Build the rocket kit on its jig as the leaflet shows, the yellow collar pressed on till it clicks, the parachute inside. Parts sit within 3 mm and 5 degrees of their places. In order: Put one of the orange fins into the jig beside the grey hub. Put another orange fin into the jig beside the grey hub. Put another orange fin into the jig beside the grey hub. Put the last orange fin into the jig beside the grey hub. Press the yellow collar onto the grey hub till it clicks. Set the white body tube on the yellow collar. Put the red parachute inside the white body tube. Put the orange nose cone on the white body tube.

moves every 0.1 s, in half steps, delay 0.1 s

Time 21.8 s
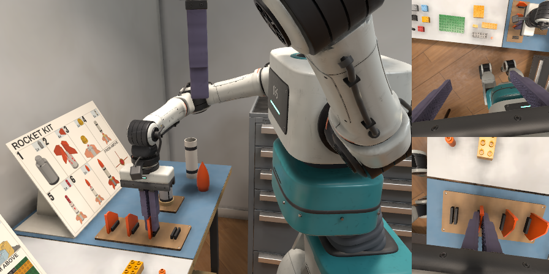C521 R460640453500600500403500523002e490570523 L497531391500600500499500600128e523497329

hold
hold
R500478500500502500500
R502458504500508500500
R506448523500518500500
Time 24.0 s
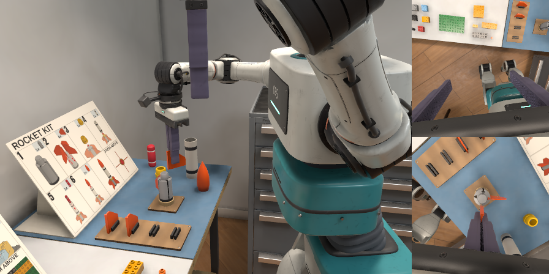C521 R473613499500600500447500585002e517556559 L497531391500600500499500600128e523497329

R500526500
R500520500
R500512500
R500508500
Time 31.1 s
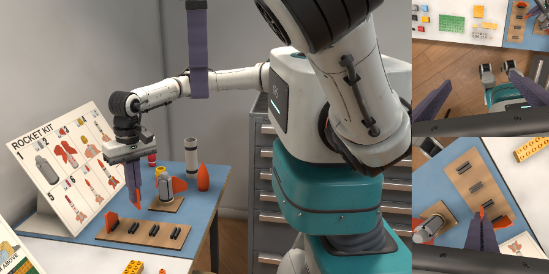C521 R449624466500600500424500435002e490559529 L497531391500600500499500600128e523497329

R518478546500420500500
R516478546502418500500
R516478546502418498500
R516478546500420498500
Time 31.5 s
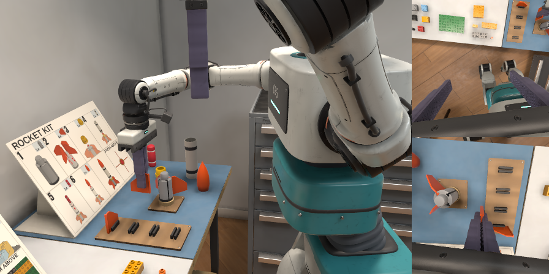C521 R453619476499600500476500403002e496556538 L497531391500600500499500600128e523497329

R516478546500420500500
R516478544500424500500
R511482533502442500500
R508490523502462500500
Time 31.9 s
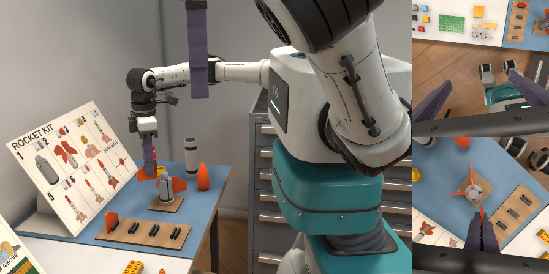C521 R457614486500600499536499407002e502553547 L497531391500600500499500600128e523497329

R505496510500480498500
hold
R500500500
hold
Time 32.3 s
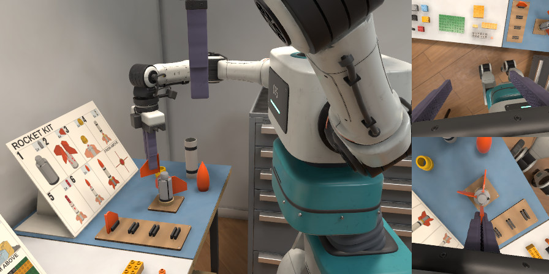C521 R458612489500600499553499415002e504552549 L497531391500600500499500600128e523497329

R500502500
R498514500
R498526502
R500526502
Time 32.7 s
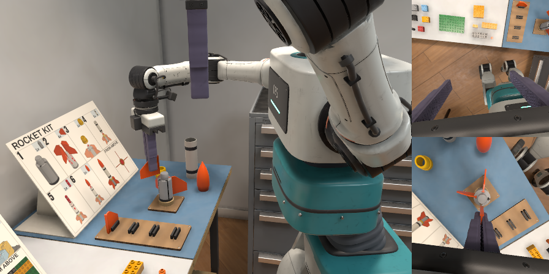C521 R458615489500600500553499415002e503553548 L497531391500600500499500600128e523497329

R500520500500502502500
R500514500
R500508500
R500506500
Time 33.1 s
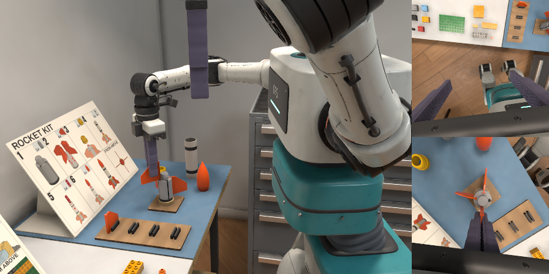C521 R458619489500600500552500414002e504555549 L497531391500600500499500600128e523497329

R500506500
R500504500
hold
hold
R500514500
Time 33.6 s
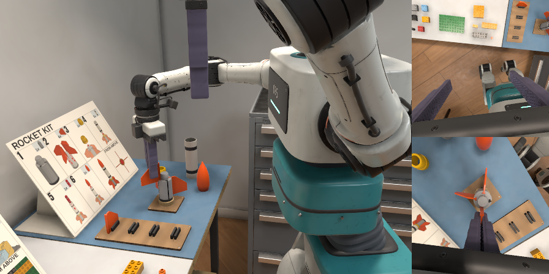C521 R458620489500600500552500414002e504555549 L497531391500600500499500600128e523497329

R500530500
R500538500
R500538500
R500538500
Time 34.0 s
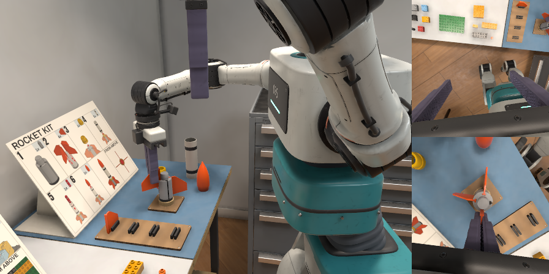C521 R458625489500600500552500414002e504558549 L497531391500600500499500600128e523497329

R500538500
R500530500
R500518500500498500520
R500508500
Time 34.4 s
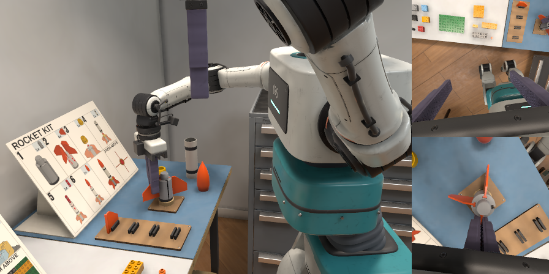C521 R458633489500600500552500414002e505561548 L497531391500600500499500600128e523497329

hold
hold
hold
hold
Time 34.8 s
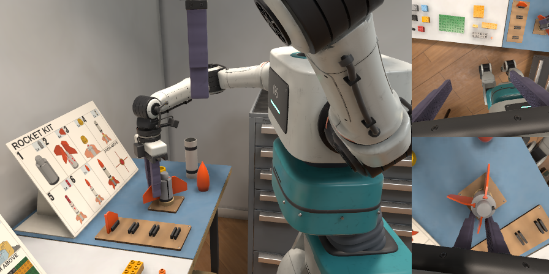C521 R458634489500600500553500415022e505561548 L497531391500600500499500600128e523497329

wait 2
R500478500
R500456500500504500500
R498440500500518500500
R498436498500534500500
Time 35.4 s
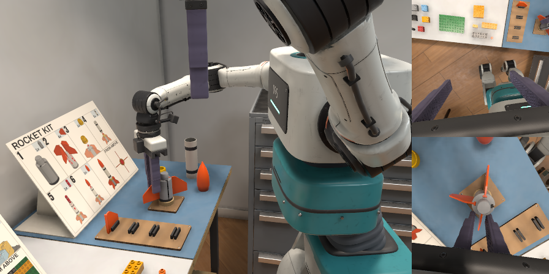C521 R458629489500600500551500414022e505559549 L497531391500600500499500600128e523497329

R491452489500550500500
R484478481500564498500e478488478
R474496470500572498500e471496467
R467504463500576500500e467500461
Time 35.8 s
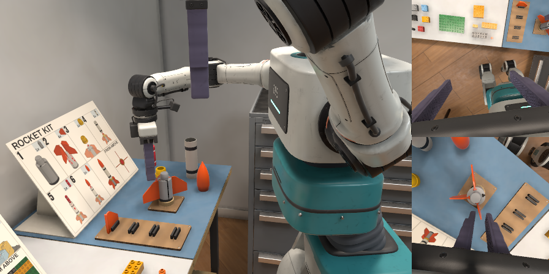C521 R456619487500600500517500401022e502555547 L497531391500600500499500600128e523497329

R463508461500578500500
R463508459500578500500
R465508459500578500500
R465508461500578502500
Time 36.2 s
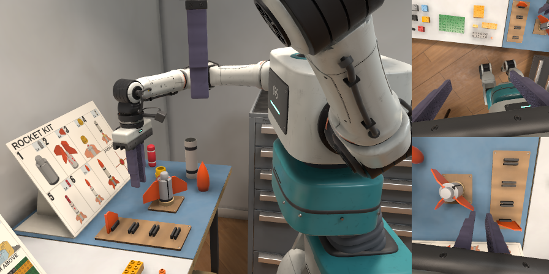C521 R448620478501600500458500409022e495556537 L497531391500600500499500600128e523497329

R463508461500578502500
R463508461500578502500
R465508459500578502500
R465508459500578500500
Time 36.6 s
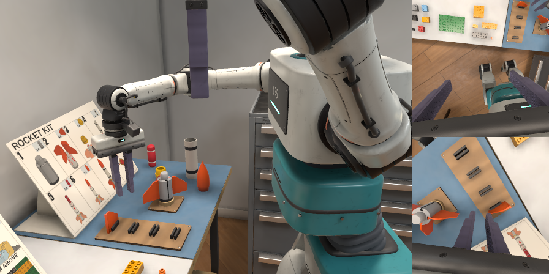C521 R440622470500600500414501449022e489558526 L497531391500600500499500600128e523497329

R465510463500576500500
R469512467500572502500
R482514478500556502500
R493514491500538502500
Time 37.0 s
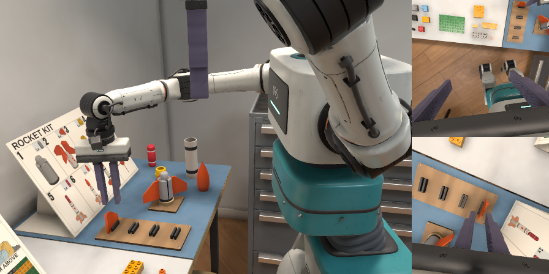C521 R432625461501600500400501506022e485559514 L497531391500600500499500600128e523497329

R498510498500518502500
hold
hold
hold
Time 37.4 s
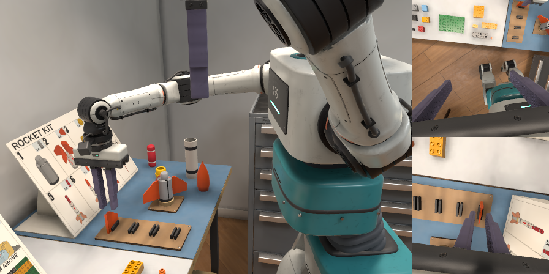C521 R431627460500600500403500523022e485560513 L497531391500600500499500600128e523497329

R500516502
R500534502
R498546502
R500550500
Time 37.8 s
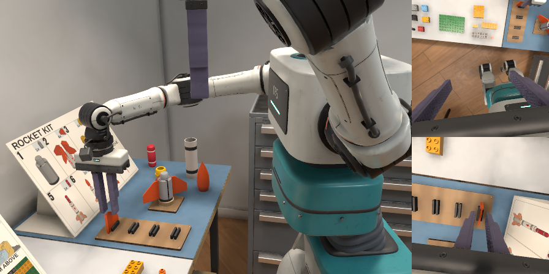C521 R431632460500600500403500523022e485562513 L497531391500600500499500600128e523497329

R500542500
R500526500
R500512500
R500504500
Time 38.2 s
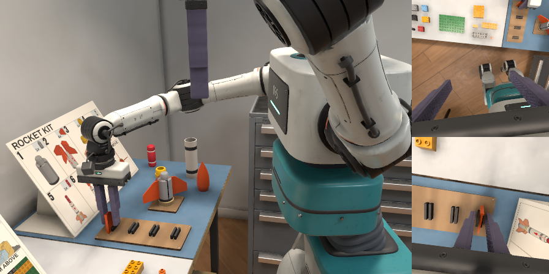C521 R431639460500600500403500523022e485566512 L497531391500600500499500600128e523497329

R500500500500502500500
R500500500500502500478
hold
hold
hold
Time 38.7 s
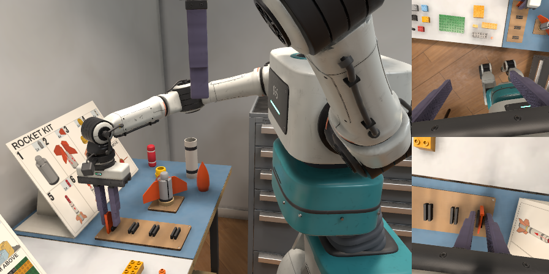C521 R431640460500600500403500523022e485566512 L497531391500600500499500600128e523497329

hold
hold
hold
hold
